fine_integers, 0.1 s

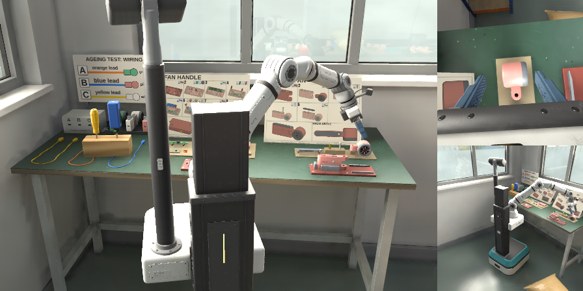R 400 -646 101, -12 -46 -88, -97 24 0, 80. Base. Camera -1085 115 682, 92 -11 -37, -12 -99 -1
40031,-64636,10093,16769,-21420,4219,8000,0,0,0

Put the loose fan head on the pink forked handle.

39545,-65031,9471,16758,-21438,4222,6600,0,0,0
